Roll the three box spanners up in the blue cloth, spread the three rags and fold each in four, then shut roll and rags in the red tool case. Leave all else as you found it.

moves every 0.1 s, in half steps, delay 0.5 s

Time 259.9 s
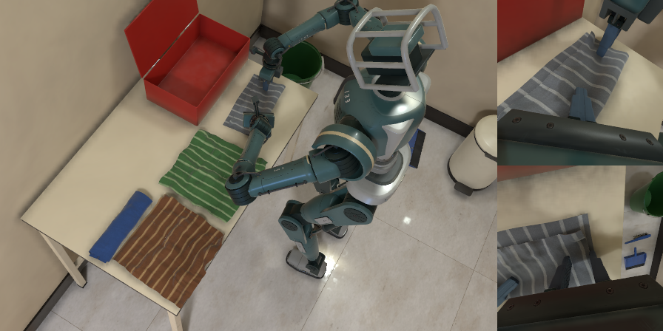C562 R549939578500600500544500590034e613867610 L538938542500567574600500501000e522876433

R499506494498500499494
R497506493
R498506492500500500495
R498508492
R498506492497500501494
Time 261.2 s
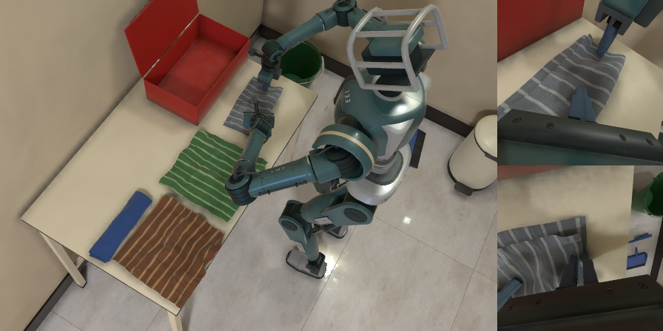C562 R547939576500600500544500590011e612867608 L538938542499567574600500501000e522876433

hold
R501508498
hold
hold
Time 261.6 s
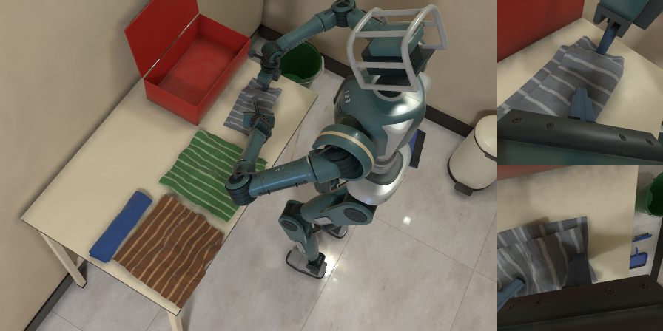C562 R547939575500600500545500590000e611867608 L538938542499567574600500501000e522876433

R502508501498500499510
R502506504
R506506506500500500518
R506506509500500500500
R507506512500500500510
R507508512
R506508509498500499509
R506506509
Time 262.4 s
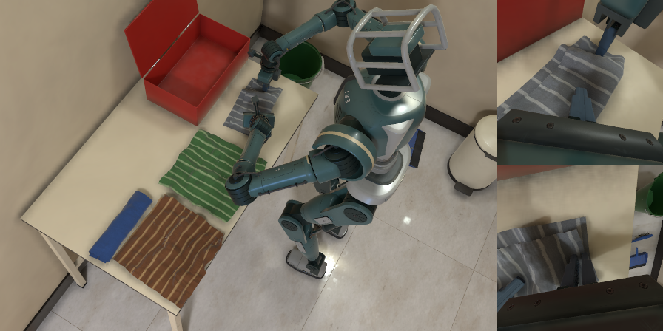C562 R547939575500600500544500590013e611867608 L538938542499567574600500501000e522876433

R506508509
hold
R504508505
hold
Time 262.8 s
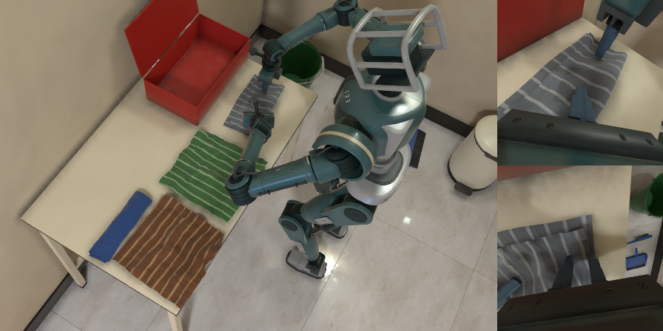C562 R548939577499600500544500590031e612867609 L538938542499567574600500501000e522876433

hold
hold
hold
hold
R503508502501502498500
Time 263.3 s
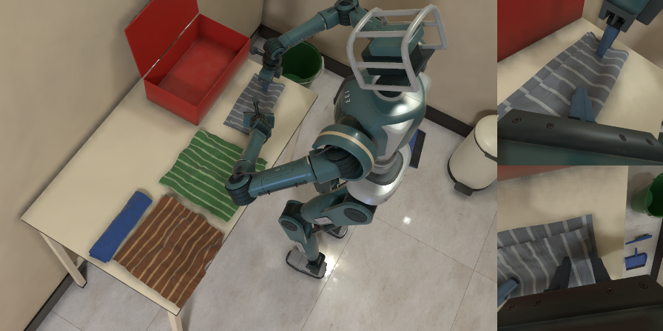C562 R548939578500600499544501590035e613867610 L538938542500567574600500501000e522876433

hold
R503508502501500498500
hold
R503508502501500498500
hold
R503506502503500499500
R502508501504500498500
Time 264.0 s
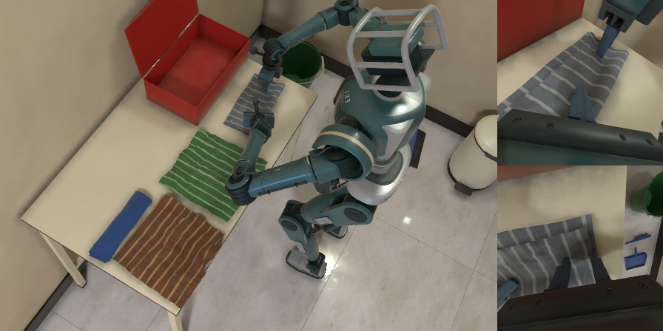C562 R548939578500600500545500589035e613867609 L538938542500567574600500501000e522876433

R502508501
hold
R502506501501500498500
hold
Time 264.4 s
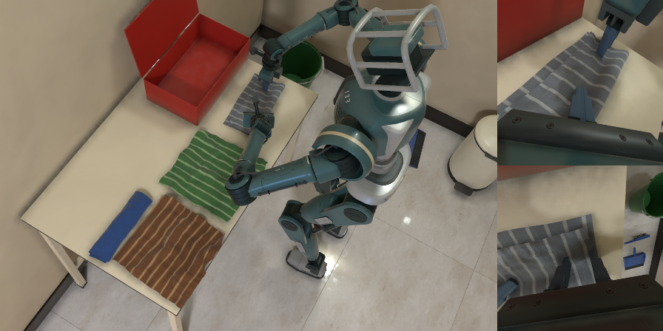C562 R548939578500600501544499590035e613867609 L538938542500567574600500501000e522876433

R503508502
R503508502503500499500
hold
R500500500498500499500
hold
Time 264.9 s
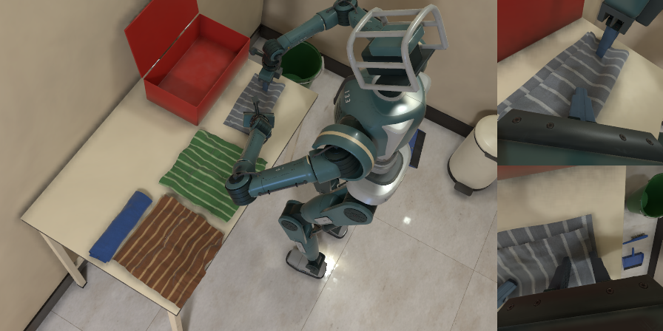C562 R548939578501600502544497590035e612867609 L538938542500567574600500501000e522876433

R499502502
hold
hold
R500502500
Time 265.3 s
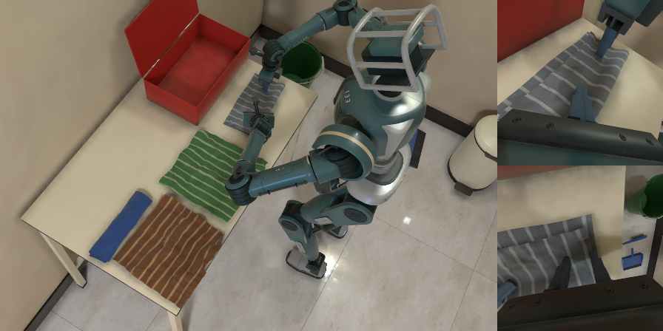C562 R548939578501600503544497590035e612867609 L538938542499567574600500501000e522876433

R500504500
R500506500
hold
R500508500
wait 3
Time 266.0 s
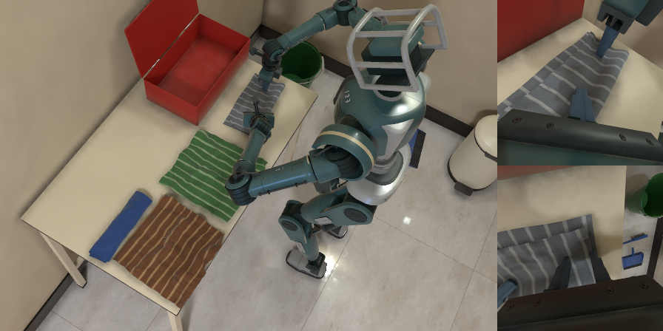C562 R548939578501600502544498590035e612867609 L538938542499567574600500501000e522876433

R500508500500500500495
R499508497
R499508497500500500495
R499508494
R499506494501500498494
R499508494
R499508494500500500494
R499508494
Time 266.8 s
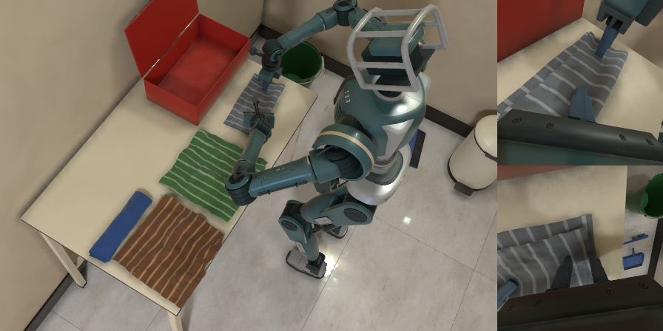C562 R548939578501600502544498590031e612867609 L538938542499567574600500501000e522876433

R501508496500500500495
R499508494
R499508494501500498495
R498508492498500499495
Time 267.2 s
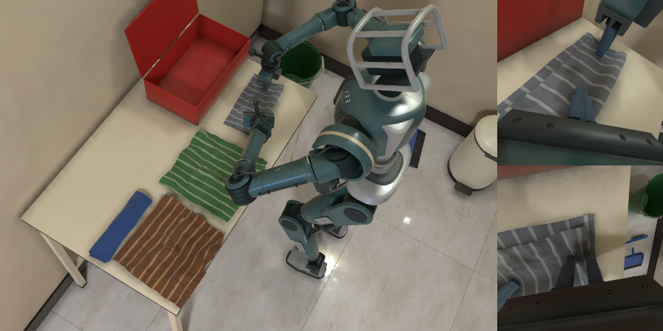C562 R548939577501600503544497590020e611867608 L538938542500567574600500501000e522876433

R499508494
hold
hold
hold
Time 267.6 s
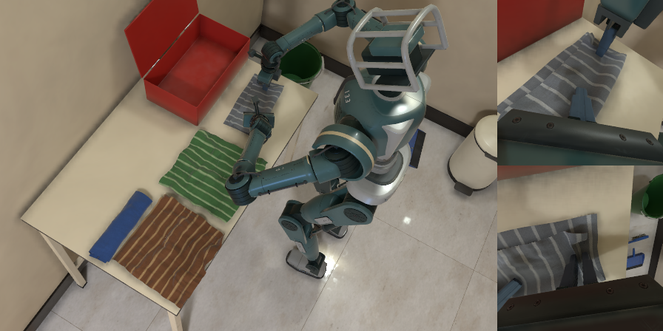C562 R547939576500600503544497590010e611867608 L538938542499567574600500501000e522876433

hold
R502508497500500500500
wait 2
R501508498498500499507
R501506498
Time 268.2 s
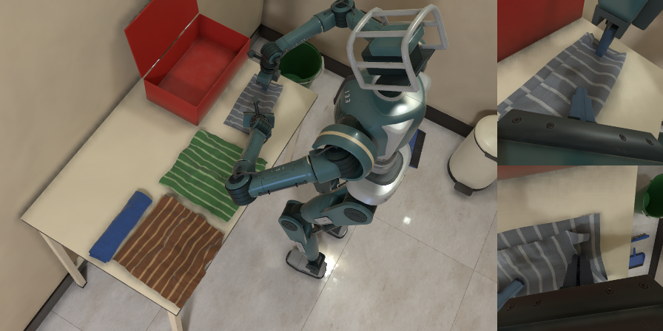C562 R547939575501600502544498590002e610868607 L538938542499567574600500501000e522876433

R503504499500500500512
R505504503
R505506508501500498507
R505504508
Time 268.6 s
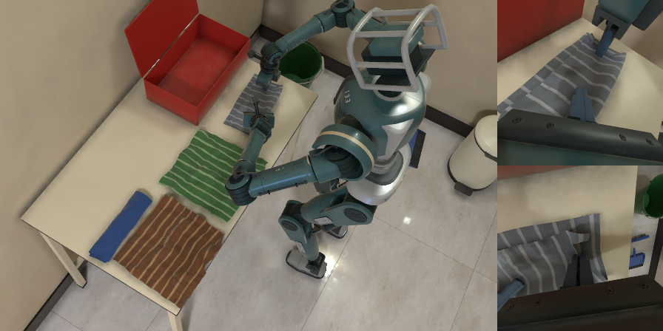C562 R547939575500600503544497590002e610868607 L538938542499567574600500501000e522876433

R505504508498500499507
R506504509
R505504508500500500507
R505504508
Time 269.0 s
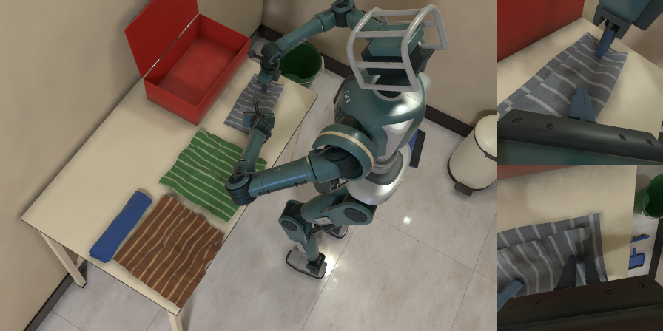C562 R547939575500600503544497590019e610868608 L538938542500567574600500501000e522876433

R505504508
hold
R502504504
hold
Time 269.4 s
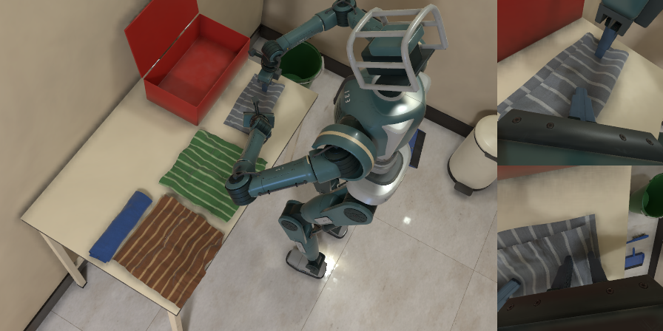C562 R548939577501600502544498590033e611867608 L538938542500567574600500501000e522876433

hold
R506504506 L503500507
R508504513 L507502512
R512504522 L511502519
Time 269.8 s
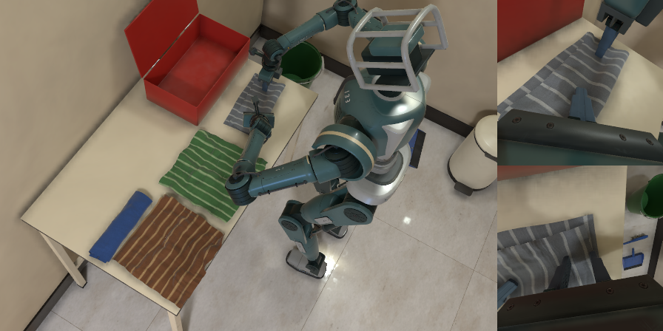C562 R548939578501600502544498590036e612867609 L538938542500567574600500501000e522876433

R516504527 L514500526
R519504534 L517500533
R521504538 L519502536
R521504538 L522502536
R522504536 L520500535e505510537
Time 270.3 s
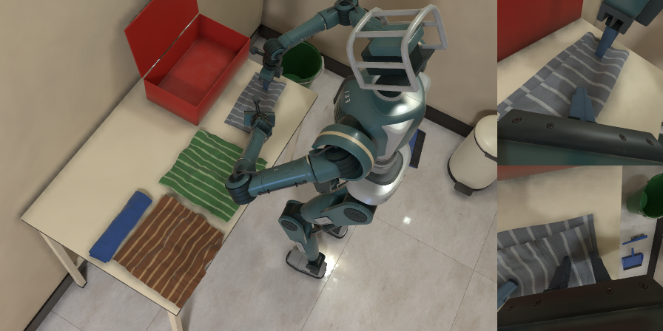C562 R549939580501600502544498590036e613867609 L539938544500567574600500501000e522876434

R520504535 L517500533e503506535
R518504531 L515500529e505506529
R511504519 L509500515
L504500505
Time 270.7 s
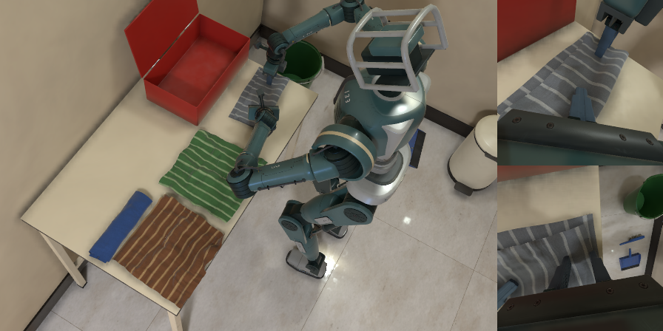C562 R553939587501600502544498590036e618866612 L543938551500567574600500501000e523880440

hold
hold
R505490503487502506503
R506474506473504511504
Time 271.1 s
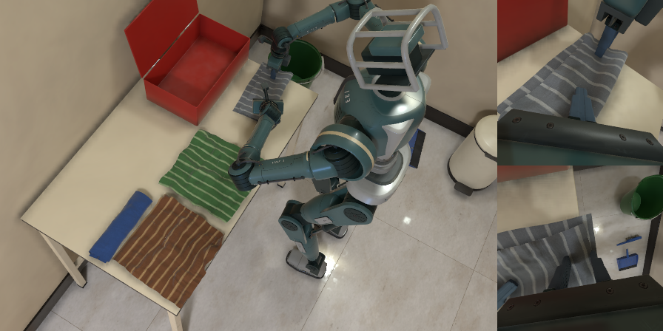C562 R557939593501600502544498590036e624865615 L547938557500567574600500501000e524882448

R505470508469504515500
R505476510469502515500
R507486514469502515500
R509492515469502515500
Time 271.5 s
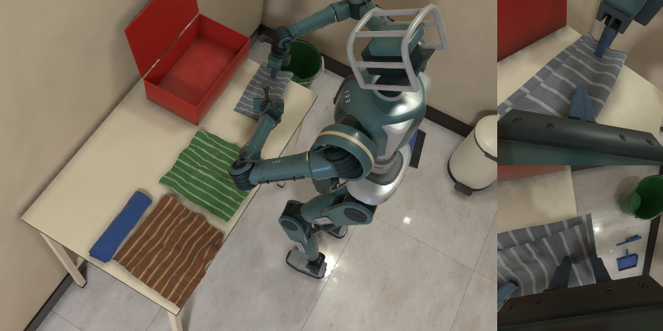C562 R557939594500600501544499590036e624864615 L547938557500567574600500501000e524882448

R511496517469502515500
R510498518469502515503
R510498518469502515500
R510498518469502515500
